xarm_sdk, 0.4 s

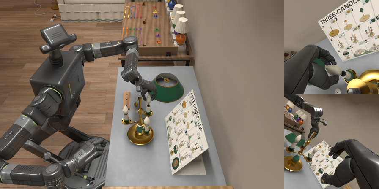R 332 -374 340, 35 54 -76, 41 64 65, 49, tips 15 15 124, 24 79 125, 6 78 125, -10 40 66, -22 39 60. L 495 62 261, 0 -1 -100, -89 -45 1, 23, tips 15 -26 124, 24 -65 125, 6 -65 125, -10 -43 56, -22 -42 51. Base. Camera 612 -890 1197, -12 72 -69, 99 16 0
right.set_servo_cartesian([332.1, -374.2, 339.7, 139.8, 0.0, 147.3])
right.set_gripper_position(433)
right.move_thumb(15.0, 14.8, 124.0)
right.move_index(23.6, 78.9, 125.1)
right.move_middle(6.3, 78.5, 125.3)
right.move_ring(-9.9, 40.0, 65.6)
right.move_little(-21.6, 38.8, 59.6)
left.set_servo_cartesian([494.6, 61.6, 260.7, 179.6, -0.6, -63.5])
left.set_gripper_position(206)
left.move_thumb(15.1, -26.4, 124.1)
left.move_index(23.7, -64.7, 125.5)
left.move_middle(6.1, -64.7, 125.2)
left.move_ring(-10.0, -43.5, 55.7)
left.move_little(-21.8, -41.9, 50.5)
base.move(0.0, 0.0, 0.0)

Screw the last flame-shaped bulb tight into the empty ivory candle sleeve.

right.set_servo_cartesian([332.1, -374.0, 339.8, 139.8, 0.0, 147.3])
right.move_thumb(15.1, 15.0, 124.0)
right.move_index(23.5, 78.5, 125.1)
right.move_middle(6.3, 78.2, 125.2)
right.move_ring(-9.9, 40.0, 65.7)
right.move_little(-21.4, 38.8, 59.6)
left.set_servo_cartesian([493.9, 58.9, 252.9, 179.3, -1.3, -63.5])
left.set_gripper_position(74)
left.move_thumb(16.2, -37.3, 121.5)
left.move_index(22.7, -58.5, 124.5)
left.move_middle(6.0, -59.3, 123.4)
left.move_ring(-10.1, -43.7, 55.5)
left.move_little(-21.5, -41.9, 50.5)
base.move(0.1, 0.0, 0.0)
